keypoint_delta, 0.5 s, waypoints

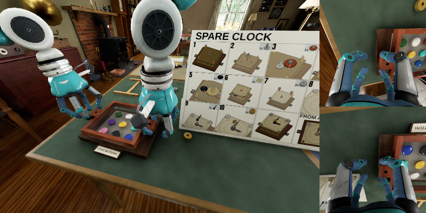R 0 219 198, 4 100 1, -47 1 89, 42, tips 0 -27 123, 29 0 123, 0 29 123, -27 0 123. L -232 221 266, 18 98 -3, 87 -14 48, 43, tips 0 31 123, 25 0 122, 0 -25 122, -30 0 123. Base. Head -10 37. Camera 271, 0 60 80, 100 0 0

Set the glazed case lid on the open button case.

R500502499493500513507499487t500500500i465500481m500465481r500500500 L500502499486503492515498508t500495498i499500500m500501500r507501498 B500500500
